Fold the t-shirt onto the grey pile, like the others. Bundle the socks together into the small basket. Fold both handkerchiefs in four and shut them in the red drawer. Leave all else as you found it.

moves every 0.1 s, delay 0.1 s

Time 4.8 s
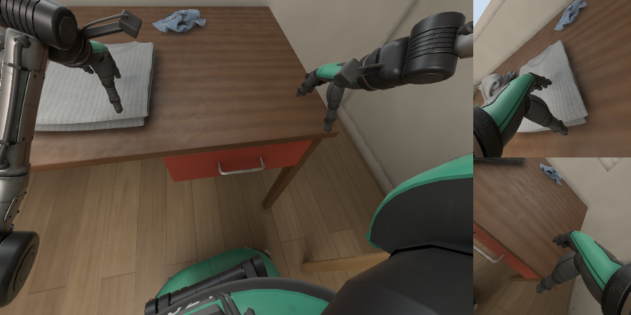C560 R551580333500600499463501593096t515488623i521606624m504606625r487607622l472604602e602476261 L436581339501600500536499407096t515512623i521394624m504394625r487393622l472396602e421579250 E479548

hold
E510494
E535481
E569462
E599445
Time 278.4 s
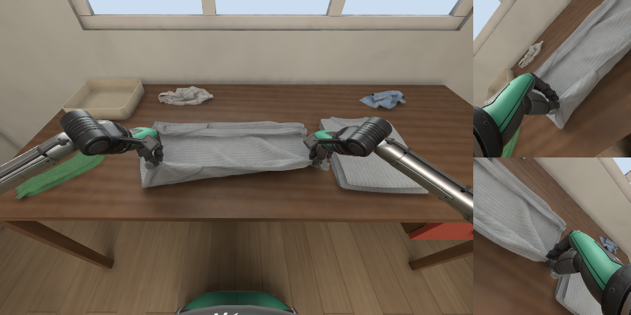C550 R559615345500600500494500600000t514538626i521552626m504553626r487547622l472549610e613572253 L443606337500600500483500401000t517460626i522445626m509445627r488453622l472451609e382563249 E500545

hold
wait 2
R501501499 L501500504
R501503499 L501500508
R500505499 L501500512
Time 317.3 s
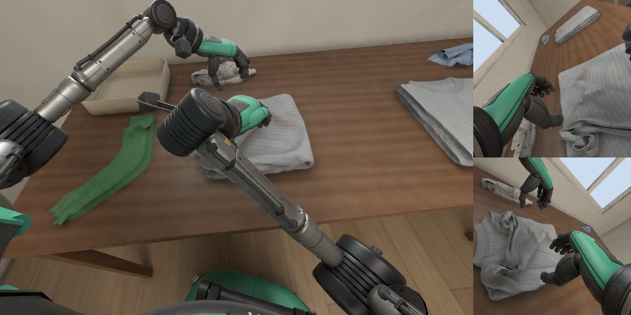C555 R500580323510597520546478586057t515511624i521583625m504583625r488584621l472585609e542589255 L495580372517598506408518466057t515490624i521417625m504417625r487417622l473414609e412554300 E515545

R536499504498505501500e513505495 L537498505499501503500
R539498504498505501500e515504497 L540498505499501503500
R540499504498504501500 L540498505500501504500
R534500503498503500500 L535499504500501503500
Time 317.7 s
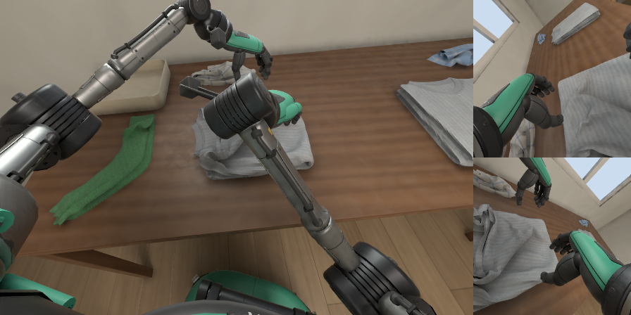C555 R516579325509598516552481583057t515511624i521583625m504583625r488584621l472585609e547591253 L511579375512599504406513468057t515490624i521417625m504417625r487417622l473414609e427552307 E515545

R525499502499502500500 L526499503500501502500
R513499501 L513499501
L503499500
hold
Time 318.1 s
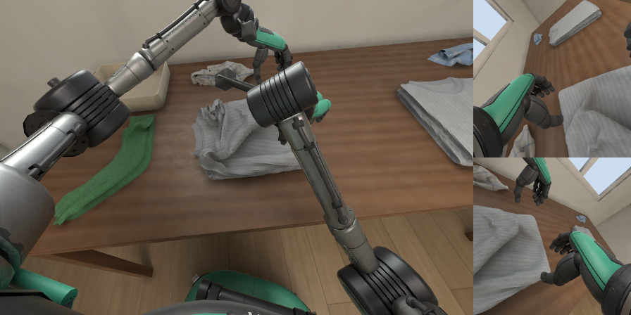C555 R527579326509599514555483582057t515511624i521583625m504583625r488584621l472585609e552592252 L522579376508600503405509469057t515490624i521417625m504417625r487417622l473414609e438549310 E515545

hold
L501501500
R501506500e502505502 L501507500e506517499
R500514500e499515502 L500515500499500500500e512536499
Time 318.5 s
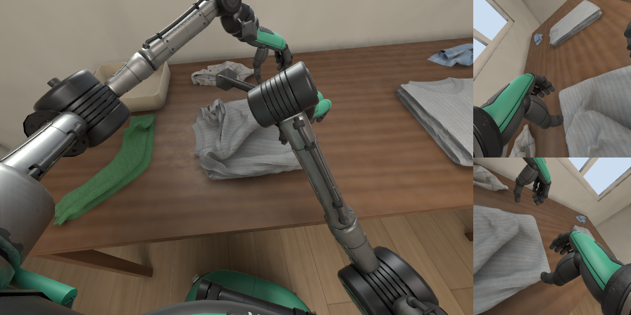C555 R527579326509599514555483582057t515511624i521583625m504583625r488584621l472585609e552592252 L522579376509600503405509469057t515490624i521417625m504417625r487417622l473414609e438549310 E515545

R500518501e494522502 L500520500e513544499
R500513501e492519502 L500513501e512536499
R500503499e494509502 L500502500501500500500e511522498
Le507508498
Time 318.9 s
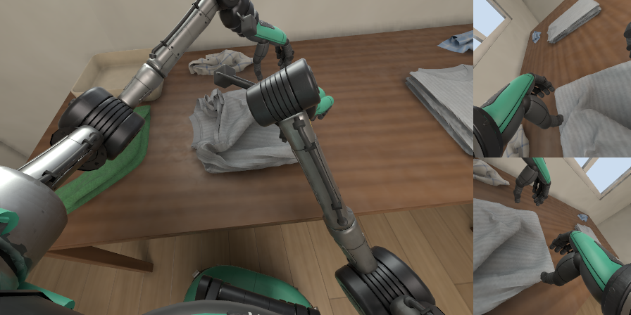C557 R526578323509599514555483582057t515511624i521583625m504583625r488584621l472585609e550592249 L521579373509600502405509469057t515490624i521417625m504417625r487417622l473414609e442558306 E515545

L500497498
hold
hold
R504503502500503501500t500503500i500497500m500498500r500498500l500498500 L504503501500501501500t500497500i500502500m500502500r500502500l500502500
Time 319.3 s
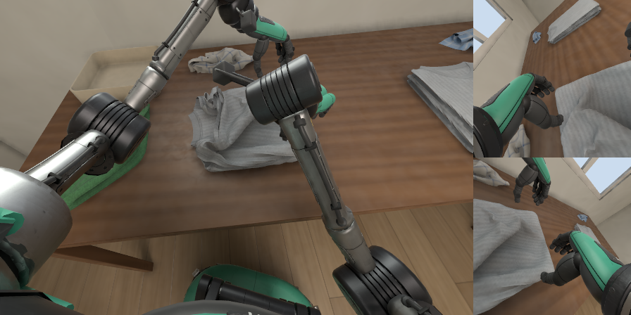C556 R526577323509599515555483582057t515511624i521583625m504583625r488584621l472585609e549592250 L521577373509600503405509469057t515490624i521417625m504417625r487417622l473414609e444559306 E515545

R508505501501506502500t500504500i500498500m500499500r500496500l500497500 L509505500500503502500t500496500m500501500r500504500l500504500
R513507501502510504500t500513499i500494500m500497500e506503497 L516507500499504502500t501487499i500506499m500503499
R517509502503512505500t500502500i500499500m500500501e509503497 L519509501499505503500t500498500i500501500m500501500
R519510503503513506500t500510499i500493500m500496500e509503496 L521510502500506503500t500490499i500506500m500504500
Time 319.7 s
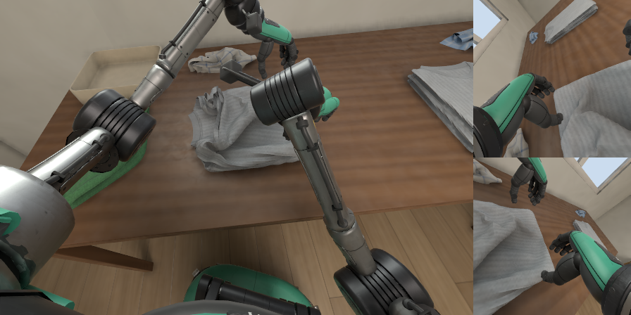C557 R529579323507599515562484577050t515516624i521580625m504581625r488580621l472582609e551593248 L524579373507600502404507472050t515484624i521420625m504419625r487420622l473418609e448558306 E515545

R518510503502513506500t500495500i500501500m500499500e507502495 L521510502500506503500t499505501i500499501m500501501
R517510502502513505500e506502495 L521510502499506503500m500501500
R517510502503513505500e506502496 L520509502499506503500i500498500
R515508502502511504500e506502497 L516508501500505502500
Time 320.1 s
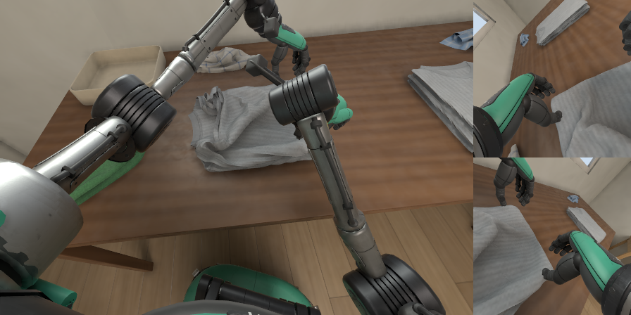C557 R537584325502598518577487563046t515517624i521578625m504579625r488580621l472582609e554594246 L533584374502600500402502481047t515483624i521421626m504421626r487420622l473418609e459552307 E515545

R511506501501508503500e504501498 L512505501501503501500
L506502500
hold
R500499500 L500500500500500500500
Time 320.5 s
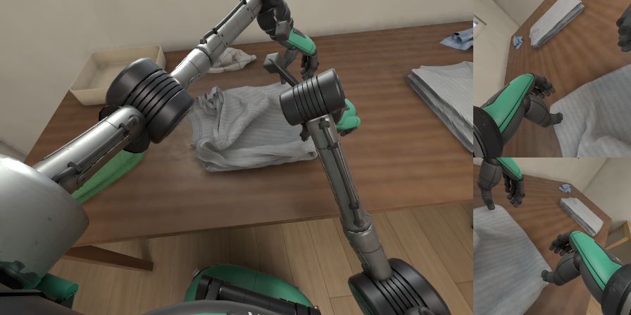C557 R541587326499598520584490553050t515514624i521579625m504580625r488580621l472582609e555594245 L538587374500600500401500486050t515486625i521421625m504421625r487420622l473418609e466547307 E515545

hold
hold
hold
R500503500499501500500 L499503500
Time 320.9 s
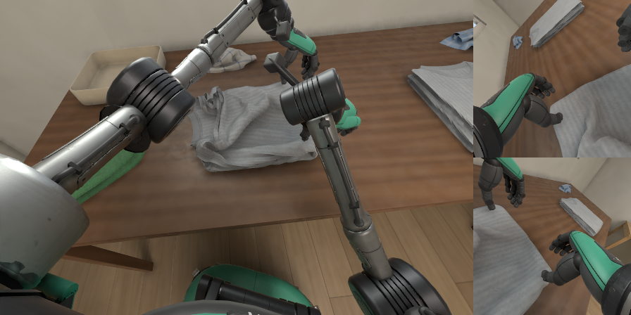C557 R541586326500598520584490553050t515514624i521579625m504580625r488580621l472582609e555594246 L538587374500600500401500486050t515486625i521421625m504421625r487420622l473418609e466547307 E515545

R500508501498502501500 L500508500
R500513502496502502500 L501513500
R500516502495503502500 L501515500
R500517502494503502500 L501517501
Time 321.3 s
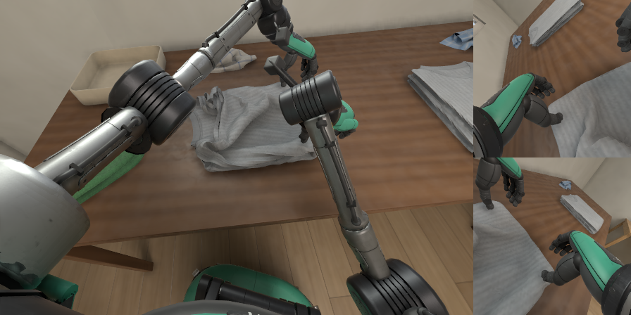C557 R541590326499599516586493551050t515514624i521579625m504580625r488580621l472582609e554594245 L539590374500600500401500486050t515486625i521421625m504421625r487420622l473418609e467548306 E515545

R500516502494503501500 L501517501
R501513501495503501500 L501513500
R501510501497502501500e494500499 L501509500
L500505500
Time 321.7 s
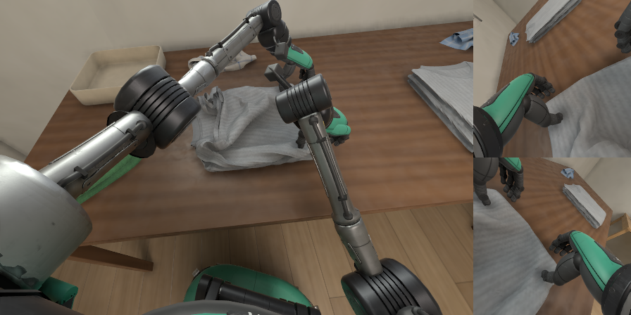C557 R542597326497600508588498547050t515514624i521579625m504580625r488580621l472582609e552594246 L539597375500600500401500486050t515486625i521421625m504421625r487420622l473418609e469549305 E515545

R500501500499500500500
L500500500
R500500500500500500500 Lt501500499
hold
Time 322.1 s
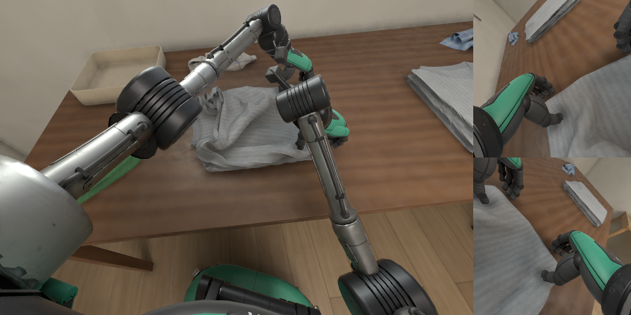C557 R542598327497600506588500547050t515514624i521579625m504580625r488580621l472582609e551594246 L539598375500600500401500486050t515486625i521421625m504421625r487420622l473418609e469549305 E515545

hold
R500501500t500500501 L500502500
R500504500e505501500 L500504500
R500505500e508501500 L500505500
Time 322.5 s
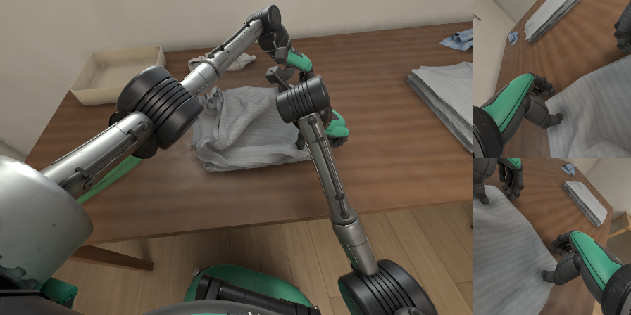C557 R542599327497600506588500547050t515514625i521579625m504580625r488580621l472582609e551594245 L539599375500600500401500486050t515486624i521421625m504421625r487420622l473418609e469549305 E515545

R500505500e508500500 L500505500t500499501
R500500500e499500500 L500499500
Re495501499
hold
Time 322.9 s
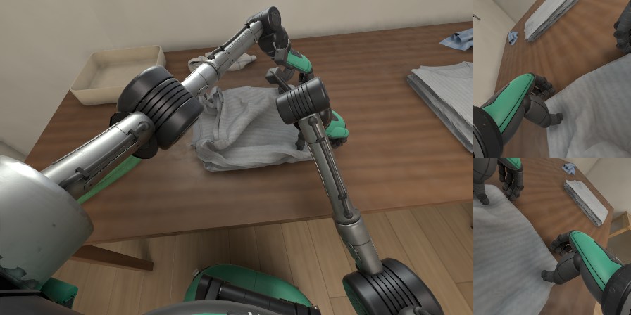C557 R542599327496600506588500547050t515515625i521579625m504580625r488580621l472582609e553594246 L539599375500600500401500486050t515486625i521421625m504421625r487420622l473418609e470549305 E515545

Rt500499499
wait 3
R499501500 L500501500
R499502500 L500502500
L500503500
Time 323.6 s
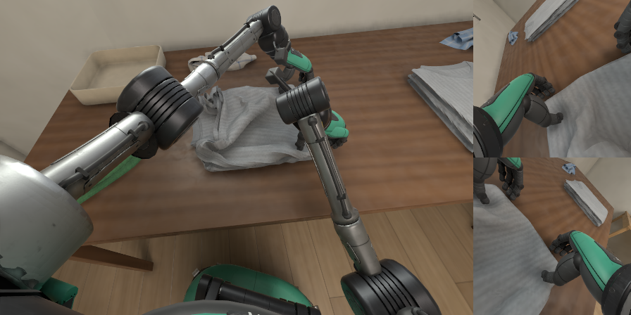C557 R542599327497600506588500547050t515514624i521579625m504580625r488580621l472582609e552594245 L539599375500600500401500486050t515486625i521421625m504421625r487420622l473418609e469549305 E515545

R500502500t500500501
L500502500t500499499
R500503500 L500503500
hold
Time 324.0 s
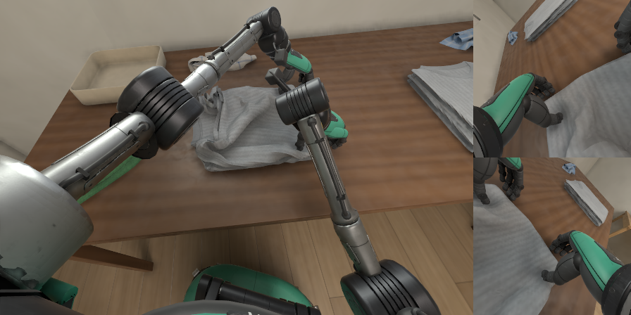C557 R541599327496600506588500547049t515515624i521579625m504580625r488580621l472582609e552595245 L539600375500600500401500486049t515485624i521421625m504421625r487420622l473418609e470549305 E515545

Rt500499500
hold
Rt500498500 Lt500500501
Rt500502500i500497500m500497500r500497500l500497500 Lt500497501i500503500m500503500r500503500l500502500
Rt500504500i500495500m500495500r500495500l500495500 Lt500495501i500505500m500505500r500505500l500504500
Ri500495500r500495500l500495500 Lt500495500i500505500m500505500r500506500l500504500
Rt500504500i500495500m500495500r500495500l500495500 Lt500495500i500505500m500505500r500506500l500504500
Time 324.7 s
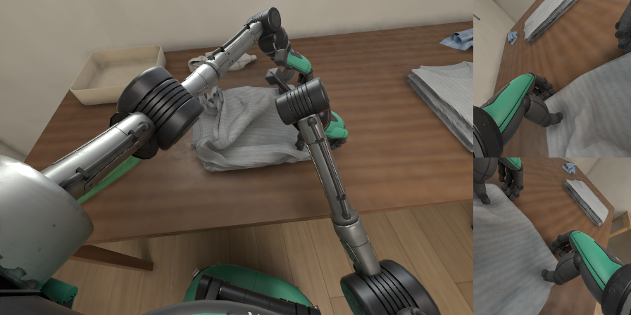C557 R541599327496600506588500547044t515516624i521575625m504576625r488576621l472578609e552595246 L539600375500600500401500486045t515484625i521425625m504425625r487424622l472421609e470549305 E515545

Rt500504500i500495500m500495500r500495500l500495500 Lt500495500i500505500m500505500r500506500l500505500
Rt500504500i500495500m500495500r500495500l500495500 Lt500495500i500505500m500505500r500506500
Rt500505500i500495500m500495500r500495500l500495500 Lt500494500i500505500m500505500r500506500l500505500
Ri500495500m500495500r500495500l500495500 L501503500t500494500i500505500m500505500r500506500l500505500
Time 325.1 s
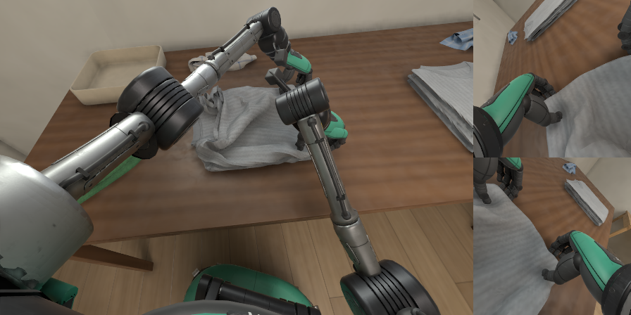C557 R541599327496600506588500547037t515517624i521570625m504570625r488570621l472572609e552595246 L539600375499600500401499486037t515483625i521431625m504431625r487432622l472427609e470549305 E515545

Rt500506500i500495500m500495500r500495500l500495500 Lt500493500i500505500m500505500r500506500l500505500
Rt500506500i500495500m500495500r500495500l500495500 Lt501492499i500505500m500505500r500506500l500505500
Rt500507500i500495500m500495500r500495500l500495500 L501504501t501497499i500505500m500505500r500506499l500505500
Rt500508500i500495500m500495500r500495500l500495500 Li500506500m500505500r500506499l500505500
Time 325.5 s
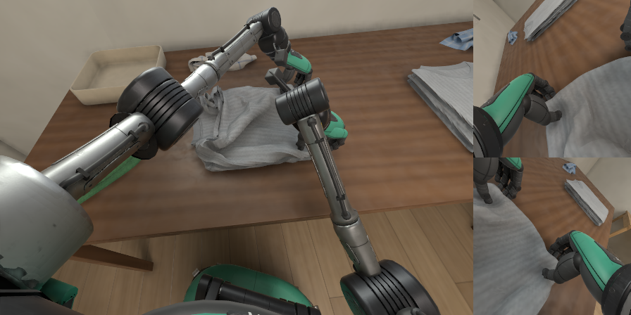C557 R541599327496600506588500547029t515519625i521564625m504564625r488564621l472566609e552595246 L539600375499600500401499486028t514480625i521436626m504437625r487439622l472433609e470550305 E515545

Rt500508500i500495500m500495500r500495500l500495500 Li500506500m500505500r500506500l500505500
Rt500503499i500494500m500495500r500495500l500495500 Li500507500m500505500r500505500l500506500
R501503501i500494500m500495500r500495500l500495500 Li500507499m500505500r500505500l500506500
Ri500494500m500495500r500495500l501495500 Li500508499m500506500r500506500l500506500
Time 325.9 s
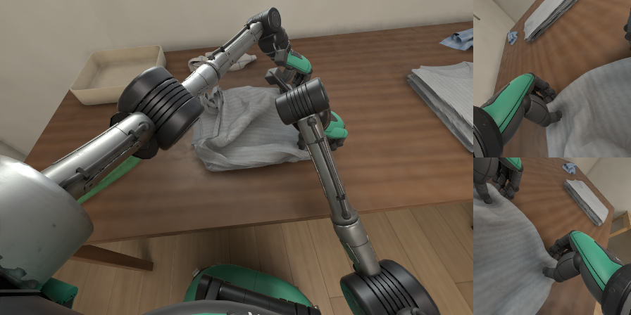C557 R541599327496600506588500547021t515522625i521558626m504558625r488558622l472560609e552595246 L539600375500600500401500486024t515481624i521442626m504443626r487445622l472440609e470549305 E515545

Ri500493500m500495500r500495500l501495500 Li500508499m500506500r500506500l500506500
Ri500493499m500495500r500495500l500495500 L500504500m500506499r500505500l501506500
Ri500493498m500495500r500495500l500495500 Li500507498m500506499l501506500
Rm500495500r500495500l500495500 Lt501489499i499506498m500502499
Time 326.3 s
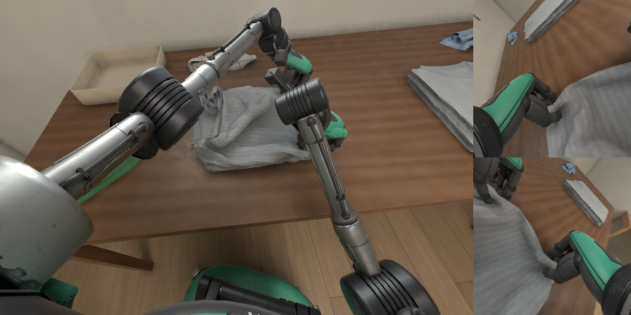C557 R541599327496600507588500547015t515521624i521551626m504552626r488552622l472553609e552595246 L539600375500600500401500486019t515482624i522448626m504449626r487452622l472447610e470549305 E515545

Rt501509499m500499499 Lt502478496i499510496m500504498l500503500
Rt502520496i499492497m500497498 Lt503468492i498515494m500506497
R501503501t503531491i498486494m500494496 Lt503468490i498516493m500508496
Rt503531490i497484493m501492496 Lt503472490i498516492m501509496
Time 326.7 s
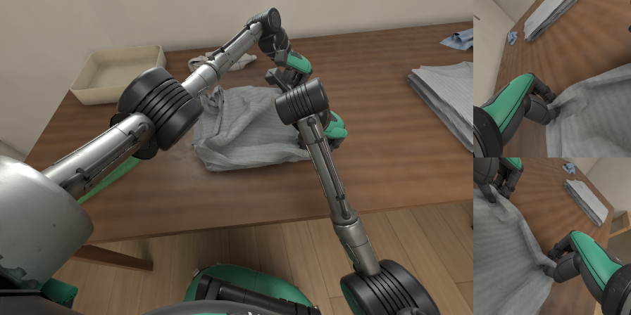C557 R541599327496600506588500547006t515528624i522548625m504549625r488548622l472549609e552595246 L539600375500600500401500486005t514472624i520452625m504451625r487452622l472451610e470550305 E515545

Ri498484492m501492496 Lt504472490m501509496
Rt503527490i499483492m501491496 Lt504471490m501509496
R500503500t502528490i497484492m500490496 L500504501
Lt504471490
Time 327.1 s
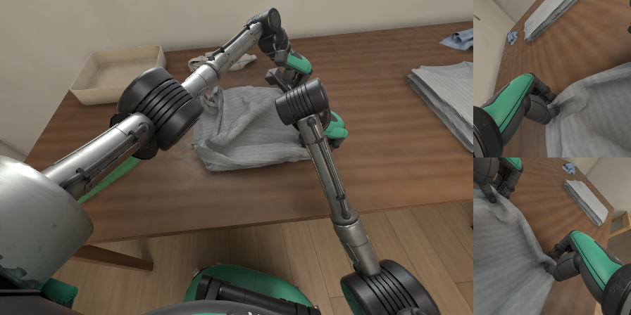C557 R541600327497600507588500547003t516531623i521549625m505549626r487548622l472549609e552595246 L539600375500600500401500486004t514471624i521452625m502452625r487452622l472451610e470550305 E515545

Rm500489495
R500504501
Rt503528489
Lt504471489
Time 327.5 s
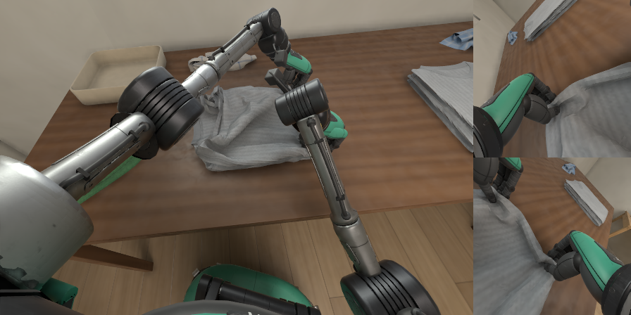C556 R541600327497600507588500547003t516531624i522549625m502549626r487548622l472549609e552595246 L539600375500600500401500486003t514471624i521452625m502452626r487452622l472451610e470549305 E515545

hold
R501503500
hold
hold
R500504501
hold
hold
R500503500
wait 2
R499499500501499499500 L499499501500499499500
R498493500503497499500e509500500 L497494501500499498500
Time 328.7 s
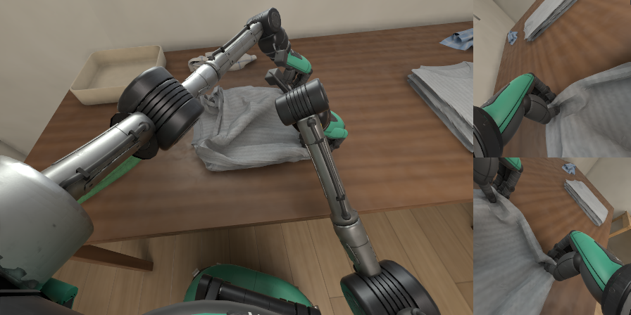C557 R541600327497600507588500547003t516531624i522549625m502548626r487548622l472549609e552595245 L539600375500600500401500486003t514471624i521452625m502452626r487452622l472451610e470549305 E515545

R496487500506495498500 L495487500501499496500
R495481499507494498500 L493480499501498495500
R494479497507494498500 L492478499501498495500
R493478497507494498500 L492478499500498495500
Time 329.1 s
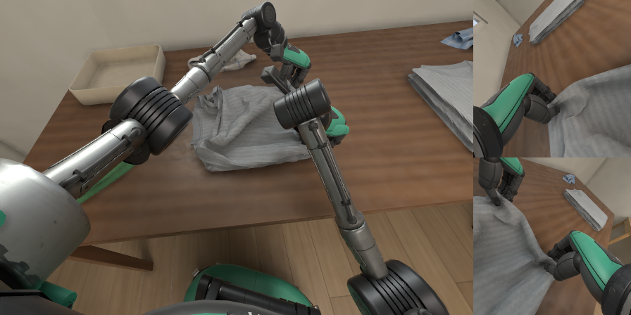C557 R540594326498599514585494552002t516531624i522549625m502548626r487548622l472549609e555595245 L537595375504600501401504484003t514470624i521452625m502452626r487452622l472451610e463554305 E515545

R493480498506494498500 L491479499500498495500
R493480499505494498500 L491480498501498494500
R492480499505494497500 L490480498501498494500
R491480498505494497500 L489480499501498495500
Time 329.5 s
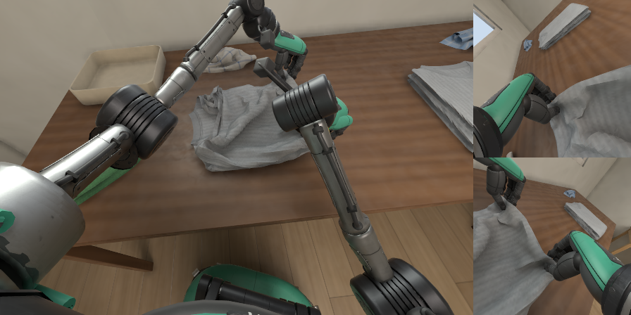C557 R537585326499597523580487559002t516531624i522549625m502549626r487548622l472549609e556594246 L534585374512599503403513481003t514470624i521452625m502452626r487452622l472451610e456557306 E515545

R491481498505494498500 L488480499501498495500
R490481498504493498500e504496507 L488480498501498495500
R489481498504493498500 L488481498501498495500
R489481498505494498500 L487482498501498495500
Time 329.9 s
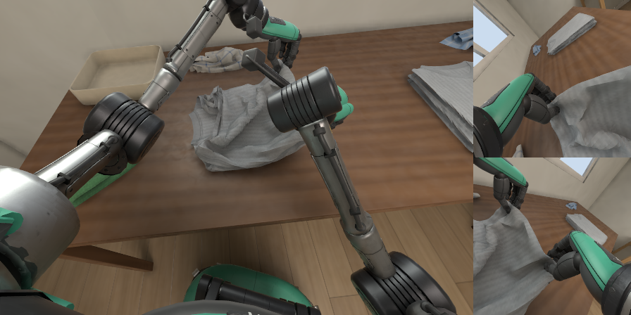C557 R533577326501595530573479565002t516531624i522549625m502549626r487548622l472549609e557593248 L529577374520598505405520478003t514470624i521452625m502452626r487452622l472451610e449560305 E515545

R489481498505494497500 L486481498501498495500
R489481498505493497500 L485481498500498495500
R488482498504493498500 L485482498500498495500
R488483498504494498500 L485483498501498495500
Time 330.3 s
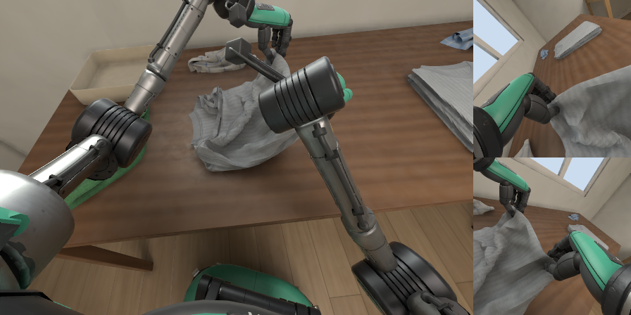C557 R528568325501593537566471570002t517532624i522549625m502549626r487548622l472549609e557591251 L523568373527596507407528476003t514470624i521452625m502452626r487452622l472451610e443562304 E515545

R490486498504495498500 L488486498501499496500
R492490498503496499500 L491490499501499497500
R496494499
L499498500
